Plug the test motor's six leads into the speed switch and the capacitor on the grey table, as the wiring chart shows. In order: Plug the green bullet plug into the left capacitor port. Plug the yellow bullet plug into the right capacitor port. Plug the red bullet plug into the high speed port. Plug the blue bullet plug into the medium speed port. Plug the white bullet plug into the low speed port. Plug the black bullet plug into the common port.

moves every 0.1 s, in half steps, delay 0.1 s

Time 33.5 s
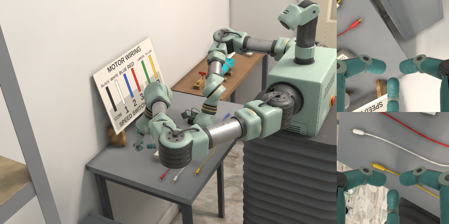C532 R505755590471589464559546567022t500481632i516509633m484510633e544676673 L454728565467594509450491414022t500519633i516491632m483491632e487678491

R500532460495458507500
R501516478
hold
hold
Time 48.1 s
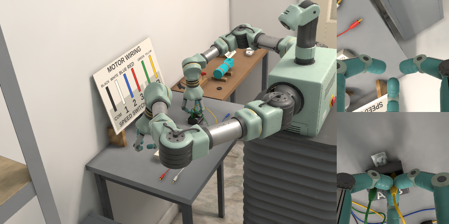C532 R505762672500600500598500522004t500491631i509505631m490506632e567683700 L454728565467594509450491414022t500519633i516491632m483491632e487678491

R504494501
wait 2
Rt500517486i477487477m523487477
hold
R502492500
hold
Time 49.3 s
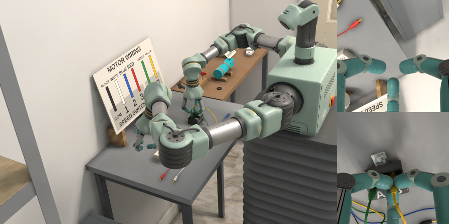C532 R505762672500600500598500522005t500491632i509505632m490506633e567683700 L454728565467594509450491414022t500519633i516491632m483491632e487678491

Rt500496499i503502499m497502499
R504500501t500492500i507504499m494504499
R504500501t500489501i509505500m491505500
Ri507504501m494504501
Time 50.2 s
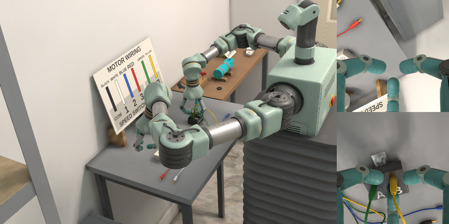C532 R505762672500600500598500522030t500477633i520511632m481512633e567683700 L454728565467594509450491414022t500519633i516491632m483491632e487678491

hold
hold
R498486500
R492472497
R481458495
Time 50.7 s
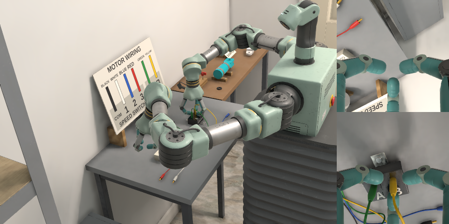C532 R505762672500600500598500522030t500477633i520511632m481512633e567683700 L454728565467594509450491414022t500519633i516491632m483491632e487678491

R469448491499500504500
R457440489504500515500
R457432489508500528500
R474416500515500537500
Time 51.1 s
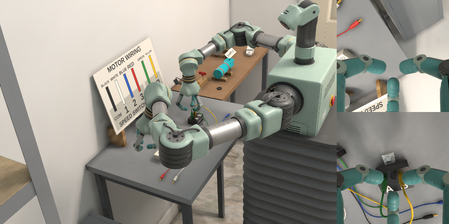C532 R500755671498600501598502522030t500477633i520511632m481512633e564679698 L454728565467594509450491414022t500519633i516491632m483491632e487678491

R502402514519500537500t500499500i501501500m499500500
R539396536518502527500
R569404551516502517500t500497500i503502500m497501500 L506500503
R591424565513502506500 L516520513490498500500
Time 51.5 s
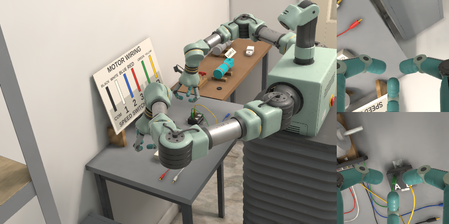C532 R498740673479597510596518522031t500476633i520512632m480512633e570670702 L454728565467594509450491414022t500519633i516491632m483491632e487678491

R604442571510500502500t500497500i503501500m497502500 L527544524478494499500
R611460578508500499500t500496500i503502500m496502500 L539570536466492497500
R615472580509502497500t500497500 L546584544460490494500
R615478580509502497500t500495501i505503501m495503501 L550590544458492496500
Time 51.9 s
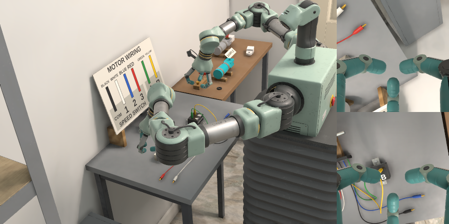C532 R513729684476596517595520523039t500472633i524514632m476514633e588662710 L457734568468595499452483414022t500519633i516491632m483491632e483679498

R615482579508502499500t500497500i503501500m498502500 L550588542458492496500
R613482578508500499500t500495504i505503505m495503504 L548586540458492496500e471522637
R612482576508500499500t500497502i504502504m496502503 L545580537460492496500
R601484568t500495505i505503506m495503506 L540572532466492497500e489514626
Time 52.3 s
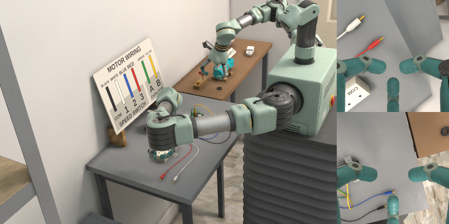C532 R532726698476595521595519523049t500467634i528516634m472516634e609661716 L465749574472592475455464418022t500519633i516491632m483491632e477682520

R586486558506502499500t500497503m497502503 L532560527472494498500e496516605
R555490535m498501502 L522538517482496497500e500516567
R528494516 Le501510535
R508496501
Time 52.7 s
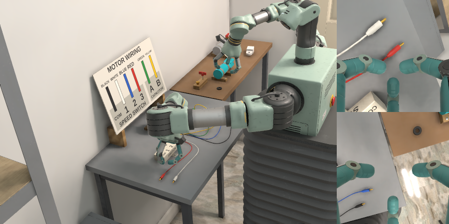C532 R547724709476594525596518524059t500463639i533519640m468519639e627663718 L471760579474587457457450424022t500519633i516491632m483491632e476685538

hold
hold
hold
hold
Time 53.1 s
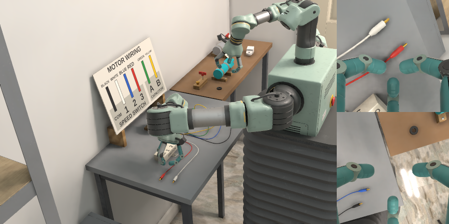C532 R548724709477594525596517523060t500463639i533519640m467519639e628664718 L471761579475586456457450425022t500519633i516491632m483491632e476685539

hold
R501496496 L499498496
hold
R499496496
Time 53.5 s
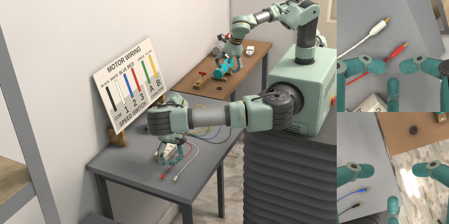C532 R548724709477594525596517523060t500463639i533519640m467519639e628664718 L471761579475587456457450425022t500519633i516491632m483491632e476685539

hold
hold
hold
L496504487500498500500
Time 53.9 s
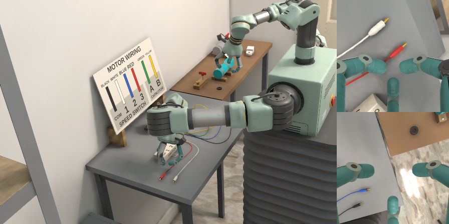C532 R548724709477594525596517523060t500463639i533519640m467519639e628663718 L471761579475587456457450425022t500519633i516491632m483491632e476685539

L492512474
L485522463500496500500
L482526459
L483530463
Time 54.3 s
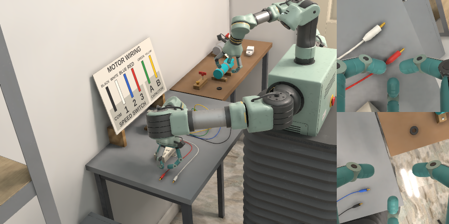C532 R548724709477594525596517523060t500463639i533519640m467519639e628663718 L469764575476586456458450424022t500519633i516491632m483491632e476686536

L486532470502498500500e501508482
L491530480
R502496498 L496524487t500495500i497502500m503501500
L499516494t500494500i496502500m504502500
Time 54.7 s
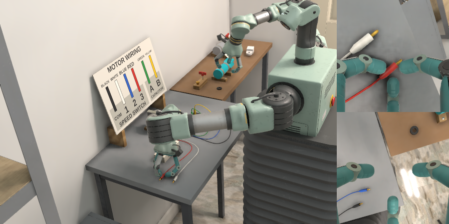C532 R548724709477594525596517523060t500463639i533519640m467519639e628664718 L467769571476587456459450424022t500518633i516491632m483491632e476688533

Lt500495500i496502500
L501508496t500496500i496501501m504501501
L501508496t500496500i496501501m504501501
L501510496t500496500i496501501m504501501
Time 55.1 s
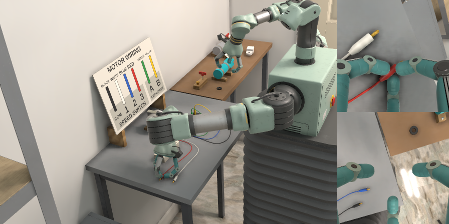C532 R548724709477594525596517523060t500463639i533519640m467519639e628663718 L467770571476587457459450423011t500513633i512494632m488494632e476689532

Lt500496500i500499500m502501500
Lm500499500
Lt500495500
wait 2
L502506498t500500499m501500500
L502500498t500498499i497502498m503502498
L502492498t500497498i495502497m505503497
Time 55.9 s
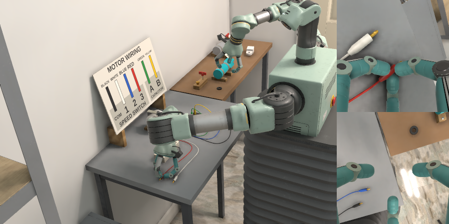C532 R548724709477594525596517523060t500463639i533519640m467519639e627663718 L466770570476587456460450423009t500512632i512494632m489494633e476689532

L503482496
L503468496
L503456496
L502444498
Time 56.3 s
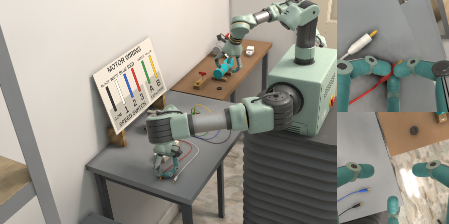C532 R548724709477594525596517523060t500463639i533519640m467519639e628663718 L467768570476587456459450424007t500510631i511495632m489495632e476688532

L502442498m505501497
L502456498
L500476498t500500501
hold
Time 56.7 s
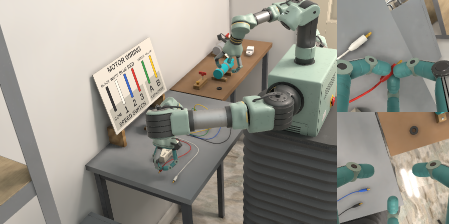C532 R548724709477594525596517523060t500463639i533519640m467519639e628663718 L467760570476587457459450423007t500510631i511495632m490495632e476682531

L500496498i495501497
hold
Lm506501497
L505492509506500501500i494501497
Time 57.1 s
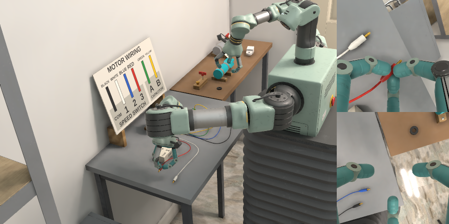C532 R548724709477594525596517523060t500463639i533519640m467519639e628663718 L467759570476587456459450423007t500509631i511495632m490495632e476681531

L508484528520504501500
L510474550536506502500m506501496
L514466567550508502500
L516460577559510501500
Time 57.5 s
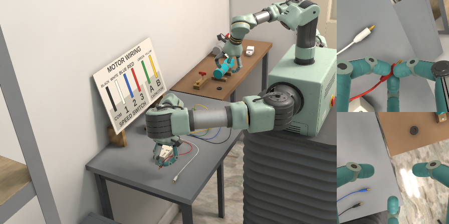C532 R548724709477594525596517523060t500463639i533519640m467519639e628663718 L467757575475590465458457420006t500509631i511495632m490495633e476681529

L517458584563510500500m506500496
L517460588564510494500
L517464590561510485500
L513472589555510474500t500501501
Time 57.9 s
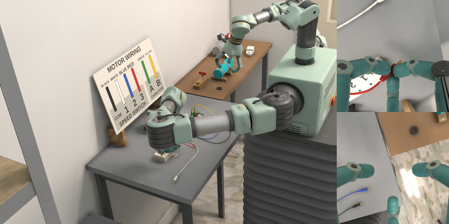C532 R548724709477594525596517523060t500463639i533519640m467519639e628663718 L470751589475597498453486413006t500509631i511495632m490494632e477685521

L511480589548510463500
L509486586542510454500
L509492584536510449500i494501496
L510500582534510449500
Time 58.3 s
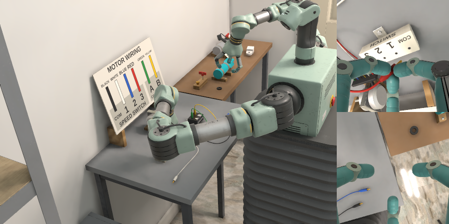C532 R548724709477594525596517523060t500463639i533519640m467519639e628663718 L473747605494596527449520416007t500510632i511495632m490494632e478693519

L510514580532510450500
L510528566525508459500
L511540546
L510536524508502489500
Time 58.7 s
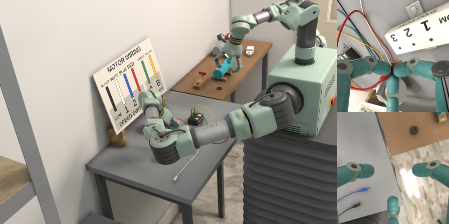C532 R548724709477594525596517523060t500463639i533519640m467519639e628663718 L475749619523588543455548425007t500510632i511495632m490494632e478702526

L507524507
hold
hold
hold
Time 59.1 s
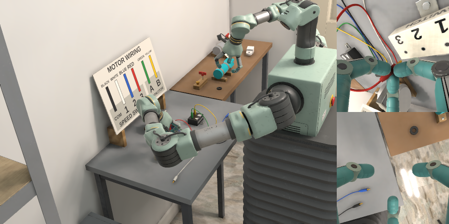C532 R548724709477594525596517523060t500463639i533519640m467519639e628663718 L476754623527585545457553427007t500510632i511495632m490494632e479706528

hold
L503512496t500501501
L503526492
L503528494
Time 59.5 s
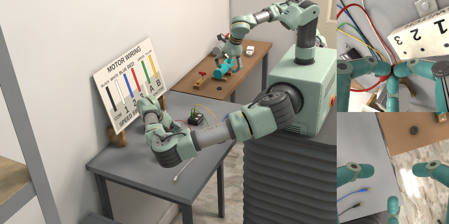C532 R548724709477594525596517523060t500463639i533519640m467519639e628663718 L476755623527585545457553427007t500510632i511495632m490494632e479706528

L503520496
L502510502
L501508506
L501506506
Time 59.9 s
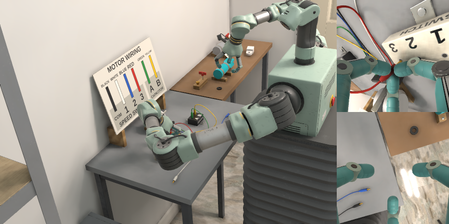C532 R548724709477594525596517523060t500463639i533519640m467519639e628663718 L476759622527585545457553427007t500511632i511495632m490494632e480709528

L501504504
L502502500
L502502498500500502500
L500502498493500505500
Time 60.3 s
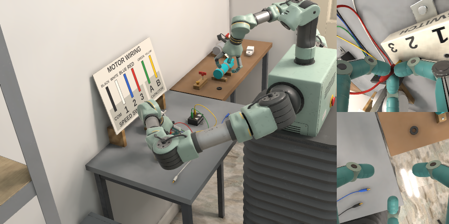C532 R548724709477594525596517523060t500463639i533519640m467519639e628663718 L476760623527585545457553427008t500511632i511494632m490494632e480709529

L501502496487500508500
L501500494482500509500
L499500494480500511500
L499500492480500513500t500498498i496503497m504503497
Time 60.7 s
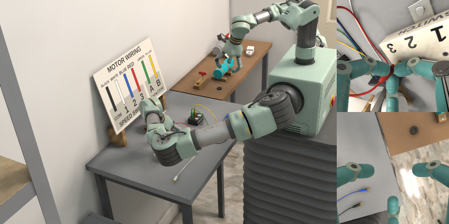C532 R548724709477594525596517523060t500463639i533519640m467519639e628663718 L476760623524589539455546424008t500511632i511493632m490493632e479707531

L499500492478500513500
L500500490478500513500
L497500491480500511500
L497500491486500510500m504502498
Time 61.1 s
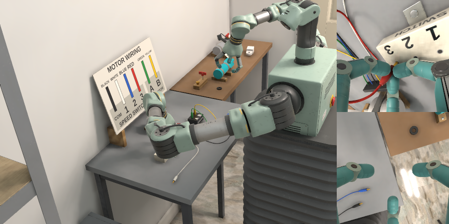C532 R548724709477594525596517523060t500463639i533519640m467519639e628663718 L476760622517594528452533419007t500509630i511494632m490494632e478703535

L499500494i495502498
hold
hold
hold
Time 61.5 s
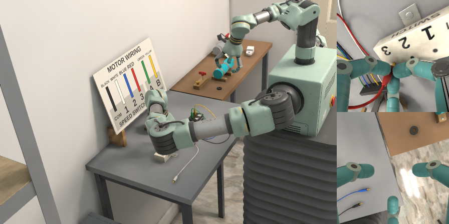C532 R548724709477594525596517523060t500463639i533519640m467519639e628663718 L475760621514596524451528418006t500509630i511494632m489495632e478701537

hold
L501502496t500499500i494502497m506502497
L501504494t500498499i493503495m507503495
L501508494i492503495m508503495
L501510494
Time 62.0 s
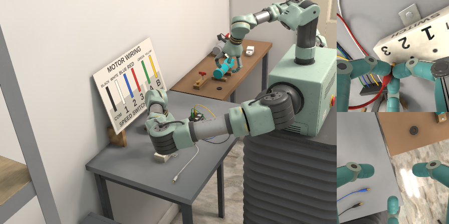C532 R548724709477594525596517523060t500463639i533519640m467519639e628663718 L475760621514596524450528418006t500508630i511495632m489495632e478701537

L501510496
L501510496
hold
hold
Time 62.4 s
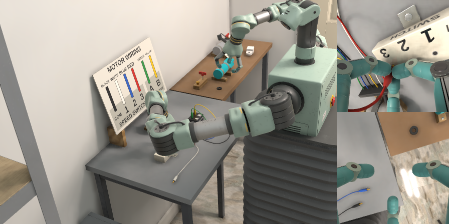C532 R548724709477594525596517523060t500463639i533519640m467519639e628663718 L475762621514596524450528418005t500507629i511495631m489495631e478701537

hold
L501502496i496502498m504502498
L501498496498500500500i499500500m501500500
L503496496489500504500t500502500i501499500m499499500
L502494498482500509500t500503500i503498500m497498500
